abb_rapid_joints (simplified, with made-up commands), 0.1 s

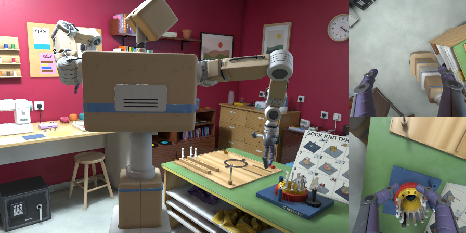R joints 70 128 -117 115 -45 -5 116, 5 -583 929, 1 -1 -100, 72 -70 2, 32, tips 0 -25 146, 0 24 146. L joints 128 20 -125 72 -83 40 -137, 453 279 1205, 0 0 -100, 0 -100 0, 126, tips 0 75 146, 0 -74 147. Torso joints 620. Base. Camera -1189 4 1380, 97 -12 -19, -12 -99 2
T_ROB_R: MoveAbsJ [70.4,128.0,-117.0,114.8,-45.0,-5.4,115.9], v10, fine, tool0;
T_ROB_R: g_MoveTo 32.3;
T_ROB_R: Set_thumb [0.0,-24.8,145.6];
T_ROB_R: Set_index [0.0,24.0,146.2];
T_ROB_L: MoveAbsJ [128.4,19.6,-125.3,72.0,-83.3,40.0,-136.6], v10, fine, tool0;
T_ROB_L: g_MoveTo 126.1;
T_ROB_L: Set_thumb [0.0,74.6,146.0];
T_ROB_L: Set_index [0.0,-74.1,146.5];
Set_torso [619.7];
Set_base [0.0,0.0,0.0];

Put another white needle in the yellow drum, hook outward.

T_ROB_R: MoveAbsJ [69.6,119.8,-113.2,121.2,-47.9,-11.1,119.8], v400, fine, tool0;
T_ROB_R: g_MoveTo 32.1;
T_ROB_R: Set_thumb [0.0,-25.3,145.6];
T_ROB_R: Set_index [0.0,24.6,146.2];
T_ROB_L: MoveAbsJ [128.5,19.7,-125.2,72.1,-83.4,40.0,-136.6], v10, fine, tool0;
